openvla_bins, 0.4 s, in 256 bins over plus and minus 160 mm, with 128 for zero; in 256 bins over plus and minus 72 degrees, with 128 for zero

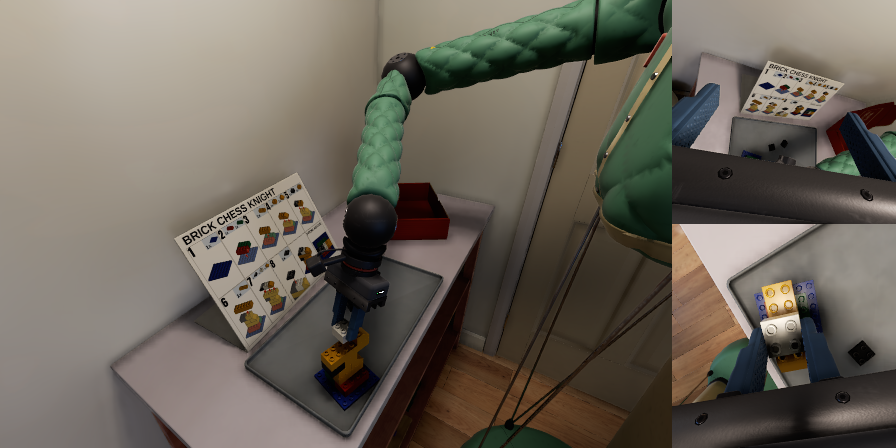R 16 188 596, -19 93 32, -63 -36 68, 30. L -233 -160 227, -30 22 93, 59 -72 36, 110. Camera 1437, -4 -87 -50

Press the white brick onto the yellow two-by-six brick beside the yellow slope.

129 135 132 128 128 128 1 128 128 128 128 128 128 255
